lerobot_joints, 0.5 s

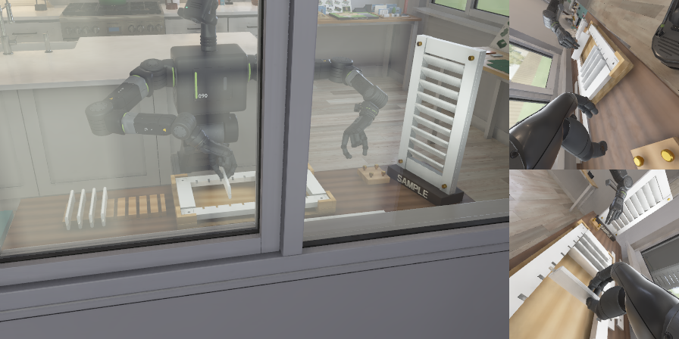R joints 77 41 -79 104 89 -49 -33, 476 -43 888, 21 11 -97, 6 99 12, 5, tips 15 37 124, 24 57 125, 7 58 124, -10 43 56, -22 41 51. L joints 67 84 -67 87 126 -61 -100, 463 459 906, 41 5 -91, -12 99 0, 53, tips 15 -13 124, 24 -81 126, 6 -81 125, -10 -40 66, -22 -39 59. Torso joints 254. Base. Camera 1936 -357 1653, -86 25 -45, 27 96 1
{"right_j1.pos": 76.9, "right_j2.pos": 41.3, "right_j3.pos": -78.5, "right_j4.pos": 103.9, "right_j5.pos": 89.4, "right_j6.pos": -49.0, "right_j7.pos": -33.2, "right_grip.pos": 5, "right_thumb_x.pos": 15.1, "right_thumb_y.pos": 37.2, "right_thumb_z.pos": 123.6, "right_index_x.pos": 24.1, "right_index_y.pos": 57.0, "right_index_z.pos": 124.9, "right_middle_x.pos": 6.6, "right_middle_y.pos": 57.6, "right_middle_z.pos": 124.5, "right_ring_x.pos": -10.4, "right_ring_y.pos": 42.9, "right_ring_z.pos": 55.6, "right_little_x.pos": -21.9, "right_little_y.pos": 41.5, "right_little_z.pos": 50.9, "left_j1.pos": 67.0, "left_j2.pos": 84.3, "left_j3.pos": -67.3, "left_j4.pos": 87.4, "left_j5.pos": 125.6, "left_j6.pos": -60.8, "left_j7.pos": -100.4, "left_grip.pos": 55, "left_thumb_x.pos": 14.8, "left_thumb_y.pos": -12.8, "left_thumb_z.pos": 124.2, "left_index_x.pos": 23.7, "left_index_y.pos": -80.5, "left_index_z.pos": 125.5, "left_middle_x.pos": 6.2, "left_middle_y.pos": -81.4, "left_middle_z.pos": 125.2, "left_ring_x.pos": -9.8, "left_ring_y.pos": -40.0, "left_ring_z.pos": 66.4, "left_little_x.pos": -21.6, "left_little_y.pos": -39.2, "left_little_z.pos": 59.1, "t1.pos": 254.2, "forward.pos": 0.0, "left.pos": 0.0, "turn_left.pos": 0.0}

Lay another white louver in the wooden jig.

{"right_j1.pos": 76.2, "right_j2.pos": 28.6, "right_j3.pos": -80.4, "right_j4.pos": 97.8, "right_j5.pos": 80.8, "right_j6.pos": -45.8, "right_j7.pos": -24.8, "right_grip.pos": 0, "right_thumb_x.pos": 16.9, "right_thumb_y.pos": 52.0, "right_thumb_z.pos": 118.3, "right_index_x.pos": 22.2, "right_index_y.pos": 49.7, "right_index_z.pos": 122.2, "right_middle_x.pos": 6.0, "right_middle_y.pos": 50.6, "right_middle_z.pos": 121.5, "right_ring_x.pos": -10.6, "right_ring_y.pos": 43.3, "right_ring_z.pos": 55.4, "right_little_x.pos": -21.4, "right_little_y.pos": 41.4, "right_little_z.pos": 50.9, "left_j1.pos": 66.9, "left_j2.pos": 84.3, "left_j3.pos": -67.3, "left_j4.pos": 87.7, "left_j5.pos": 125.5, "left_j6.pos": -60.7, "left_j7.pos": -100.2, "left_grip.pos": 56, "left_thumb_x.pos": 14.6, "left_thumb_y.pos": -13.1, "left_thumb_z.pos": 124.2, "left_index_x.pos": 23.7, "left_index_y.pos": -80.4, "left_index_z.pos": 125.5, "left_middle_x.pos": 6.2, "left_middle_y.pos": -81.2, "left_middle_z.pos": 125.7, "left_ring_x.pos": -9.9, "left_ring_y.pos": -39.4, "left_ring_z.pos": 65.8, "left_little_x.pos": -21.1, "left_little_y.pos": -39.4, "left_little_z.pos": 58.7, "t1.pos": 255.0, "forward.pos": 0.0, "left.pos": 0.0, "turn_left.pos": 0.0}
